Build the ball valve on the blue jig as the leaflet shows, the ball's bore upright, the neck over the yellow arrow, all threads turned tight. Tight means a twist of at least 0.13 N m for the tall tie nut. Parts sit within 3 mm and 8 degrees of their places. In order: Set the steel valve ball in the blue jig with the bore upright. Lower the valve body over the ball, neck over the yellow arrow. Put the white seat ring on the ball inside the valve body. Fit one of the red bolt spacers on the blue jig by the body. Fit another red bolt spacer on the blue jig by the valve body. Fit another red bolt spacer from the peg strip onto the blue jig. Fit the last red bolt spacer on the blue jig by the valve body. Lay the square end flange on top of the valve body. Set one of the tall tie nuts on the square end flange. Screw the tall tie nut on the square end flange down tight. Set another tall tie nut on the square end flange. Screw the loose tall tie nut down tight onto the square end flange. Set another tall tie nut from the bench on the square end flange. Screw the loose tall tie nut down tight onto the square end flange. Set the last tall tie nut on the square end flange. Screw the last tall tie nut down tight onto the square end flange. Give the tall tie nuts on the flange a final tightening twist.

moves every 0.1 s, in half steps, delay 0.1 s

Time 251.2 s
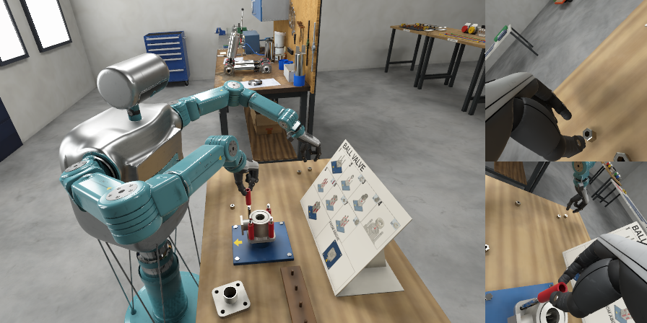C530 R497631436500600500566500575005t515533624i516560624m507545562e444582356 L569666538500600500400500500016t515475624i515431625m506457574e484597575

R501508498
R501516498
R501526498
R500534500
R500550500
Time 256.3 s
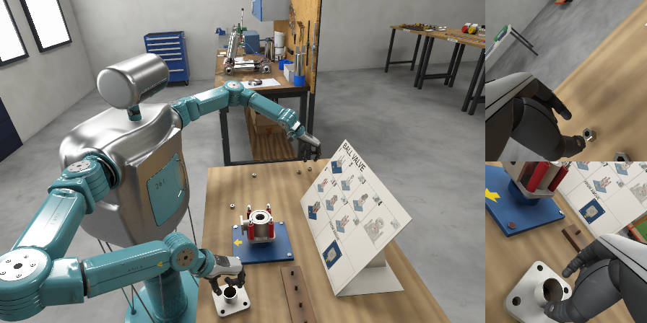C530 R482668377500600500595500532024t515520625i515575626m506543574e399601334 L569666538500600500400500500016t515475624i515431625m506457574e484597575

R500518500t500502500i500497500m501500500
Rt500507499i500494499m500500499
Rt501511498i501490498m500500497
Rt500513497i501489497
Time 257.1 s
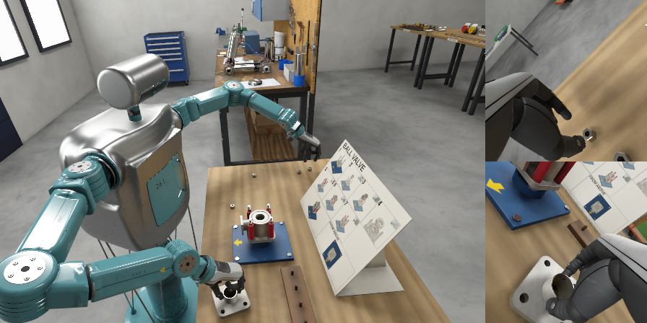C530 R482673377500600500595500532019t516523624i516571625m506543569e400602334 L568666538500600500400500500016t515475624i515431625m506457574e484597576

Rm500500497
Rm500500497
hold
R500490500m500501498
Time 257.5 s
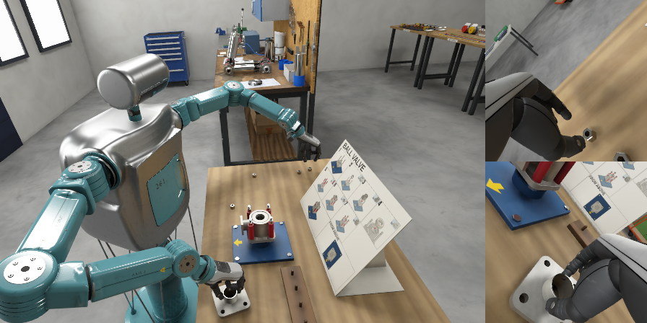C530 R482673377500600500595500532019t516523624i516571625m506543565e400602334 L568666538500600500400500500016t515475624i515431625m506457574e484597576

R500472500500502500500
R504444505500504500500
R506414515500508500500
R511394526500510500500
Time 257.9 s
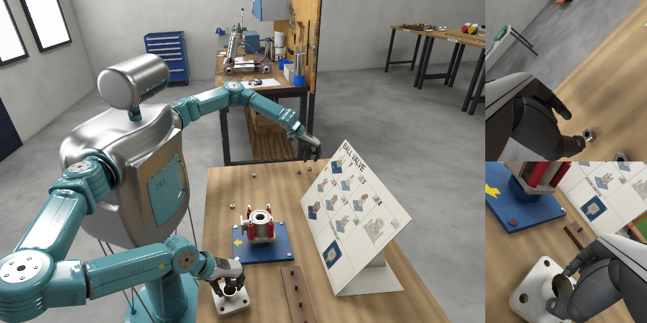C530 R482668377500600500595500531019t516523624i516571625m506544563e399601333 L569666538500600500400500500016t515475624i515431625m506457574e484597576

R519392540499510498500
R526404557500510500500e552460508
R532418572500512500500e573454517
R538432583500512500500e591456529
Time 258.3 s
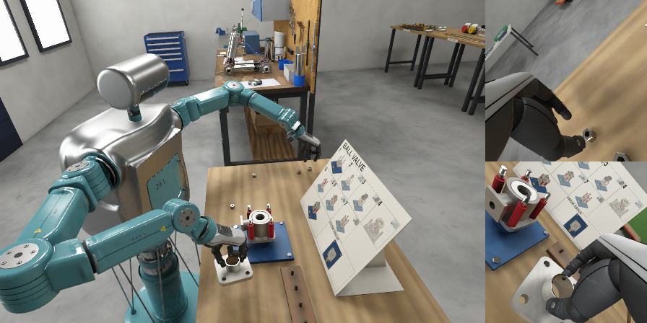C530 R485649383500600500597500524019t515523624i516571625m506544563e405594334 L569666538500600500400500500016t515475624i515431625m506457574e484597576

R542446592500512500500e600458539
R544464598500512500500e605464550
R547474601499510498500e604468560
R545488602500510500500e600478568
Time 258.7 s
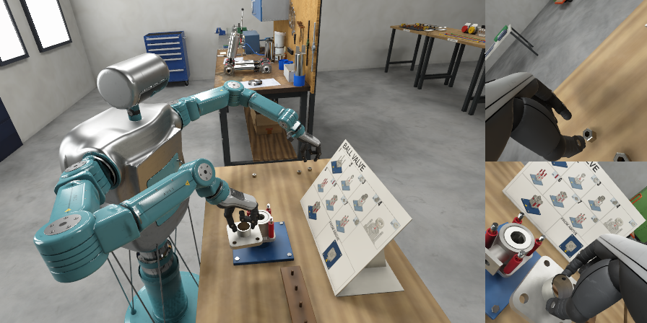C530 R493636401500600500599500516019t515523624i516571625m506544563e426586342 L569666538500600500400500500016t515475624i515431625m506457574e484597575

R544496598502510499500e592482576
R538506583501510498500e573488569
R527510559499508498500
R513508534
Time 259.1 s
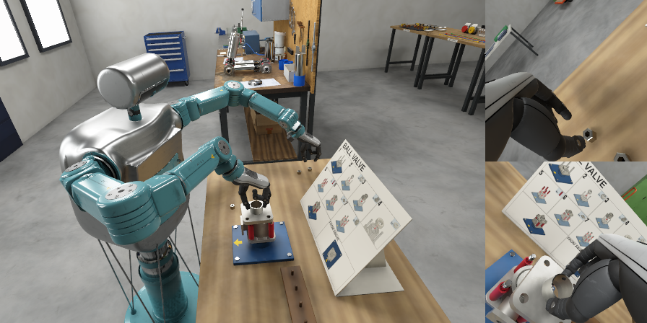C530 R503635422500600500600500508019t516523624i516571625m506544563e445582357 L569666538500600500400500500016t515475624i515431625m506457574e484597575

R506504513
hold
hold
hold
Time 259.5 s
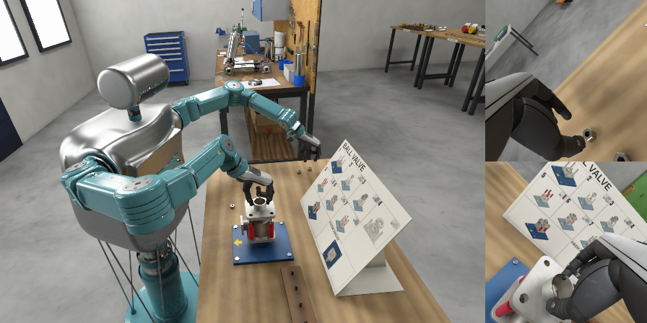C530 R506637429500600499600500505019t515523624i516571625m506544563e449582361 L569666538500600500400500500016t515475624i515431625m506457574e484597576

R498502501502502499500
R498510499
R498516499
R500518500
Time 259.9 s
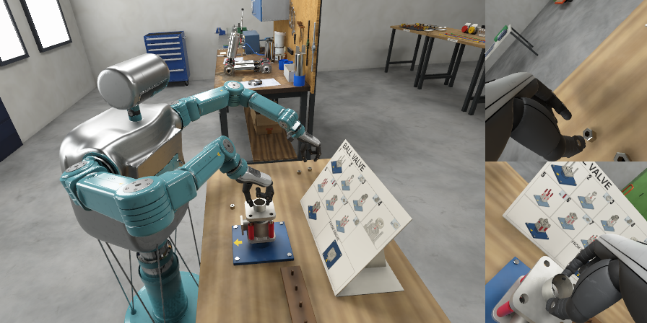C530 R506638429500600500600500505019t516523624i516571625m506544563e449583361 L569666538500600500400500500016t515475624i515431625m506457574e484597576

R500520500
R500518500
hold
R498500501
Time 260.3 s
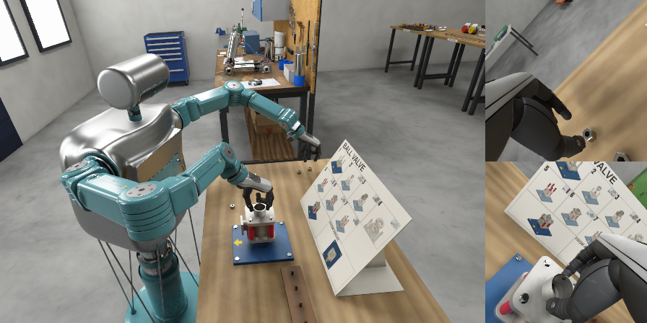C530 R506643428500600500600500505019t515523624i516571625m506544563e449586361 L569666538500600500400500500016t515475624i515431625m506457574e484597576

hold
hold
hold
R500500500t501509498i501492498 L500522500t500496500i500504500
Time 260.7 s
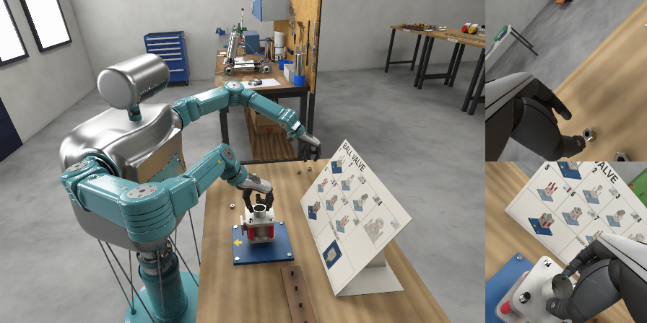C530 R506643428500600500600500505019t516523624i516571625m506544563e449586361 L569666538500600500400500500016t515475624i515431625m506457574e484597576

R500498500t500499500i500499500 L500546500500502500500
R500482500i500501500 L500554500t500496500i500504500e509512489
R499468496t499502500i499500500m500499511 L500546500t500497500i500504500e509508489
R494466479500502500500t500508499i500496500m500499510 L500528500t500497500i500504500
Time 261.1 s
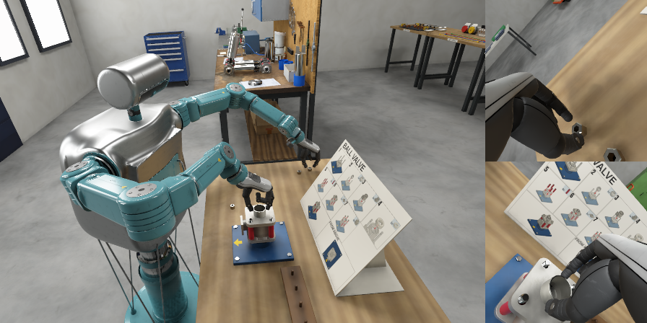C530 R506641428500600500600500505022t516521624i516572625m506544564e449586361 L569675538500600500400500501011t515471624i515435625m506457574e486599574

R490472455t500511498i500492499m500500504 Lt500497500i501504500
R483478424500504500500t501511498i501491498m500500497 Lt500497500i501505500
R478482398500506500500t500497501i500501501m500500502e426500435 Lt499497500
R474486385i499503501m500499503e410502431 Lt500499500i500501500
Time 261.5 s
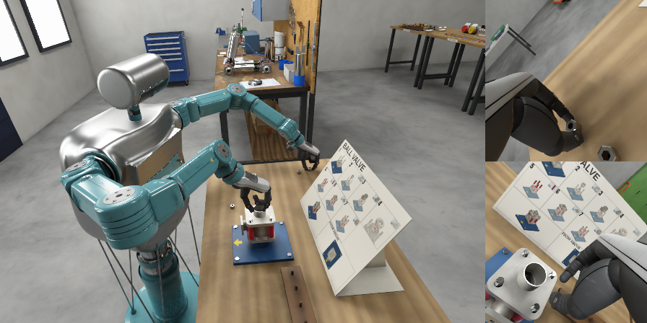C530 R503635417501600500600499502006t516533623i516564624m506543570e442583354 L569677538500600500400500501006t515469624i516439626m506457574e487600573

R473490381501504502500i499504501m500501503e406508439 Lt500495498i500504498m500500498
R473492381499506502500m500501502e409514449 Lt501491497i501508497m500500497
R474494383498506501500e409518457 Lt501491497i501509497m500500497
R475498387500506500500t500499500e413518464 Lt501491498i501509497m500500497
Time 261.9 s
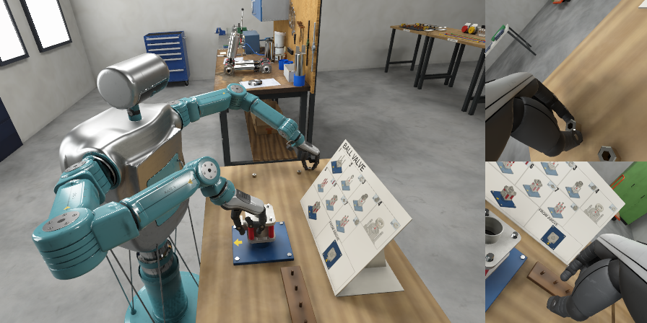C530 R497633391500600500600500499015t515526624i515569625m506543574e423585341 L569677538500600500400500501004t515468624i516440625m506456572e487600573

R477502396 Lm500500497
R482504422500504500500 Lm500500497
R488506449 Lm500500497
R495506474498502501500
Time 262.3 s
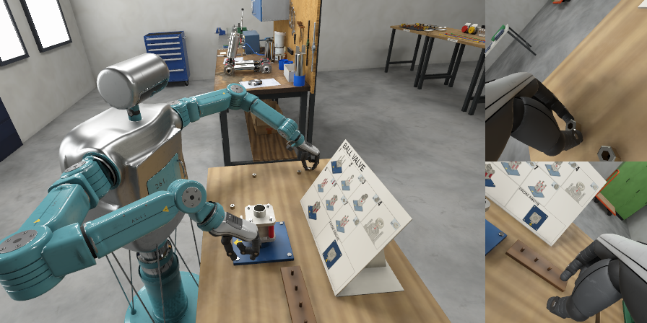C530 R493634372501600501600499495016t515525624i515569625m506543574e406589335 L569677538500600500400500501004t515468624i516440625m506456569e487600573

L500500500m500500497
R500500500
Lm500500497
hold
L497490497m500499497
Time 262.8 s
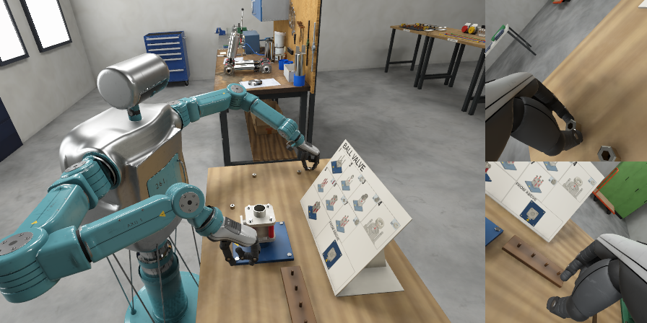C530 R492634370500600500600500495016t515525624i515569625m506543574e404590335 L569677538500600500400500501004t515467624i516440625m506456565e487600573

L493472490
L483454469
L467444443500498500500
L455440421
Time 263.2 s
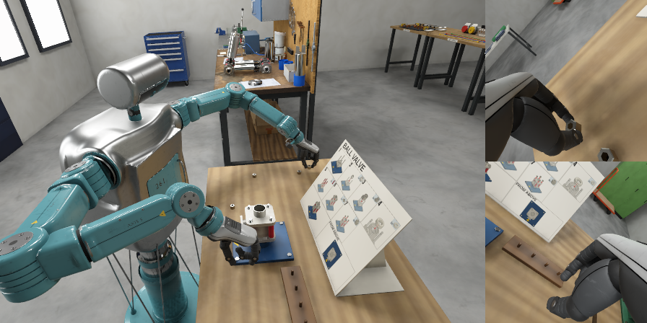C530 R492634370500600500600500495016t515525624i515569625m506543574e404590335 L567672535500600500400500501005t515467624i516440625m506455563e486598574

L446442411500496500500
L443448406e517476479
L442452402e524472468
L444456402501498502500e529474461
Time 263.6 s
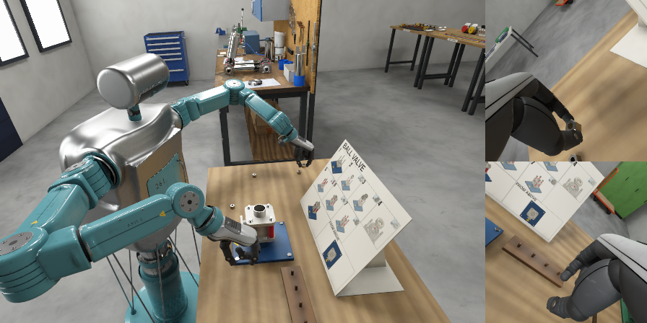C530 R492634370500600500600500495016t515525624i515569625m506543574e404590335 L556660517501600500400501499005t515467624i516440625m506455563e487594573

L442458402e531474454
L441460400500498500500e534470443
L441462400500498500500e534470437
L441464398501498502500e535474426
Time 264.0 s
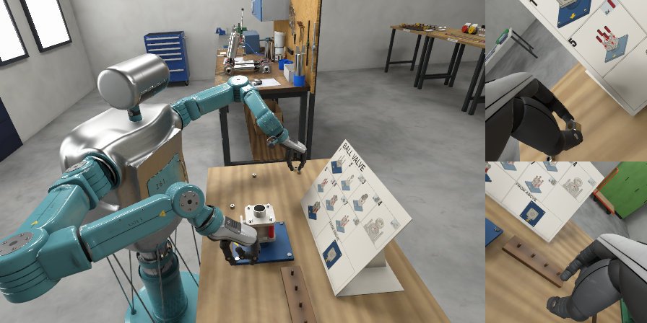C530 R492634370500600500600500495016t515525624i515569625m506543574e404590335 L544651496501600500400501498005t515467624i516440625m506455563e493588563

L441466398501498502500e533470416
L441468398500496500500e529468409
L441468398e525474402
L439472399e515474398
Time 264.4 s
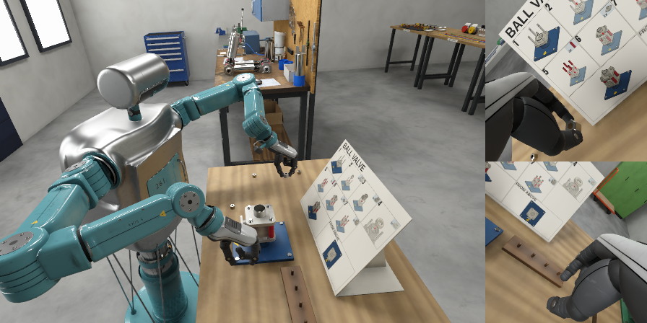C530 R492634370500600500600500495016t515525624i515569625m506543574e404590335 L531643475501600500400501495005t515467624i516440625m506455563e500582546

L441474398501498502500
L440476396
L438480397498498501500
L438484397498498501500e484486388
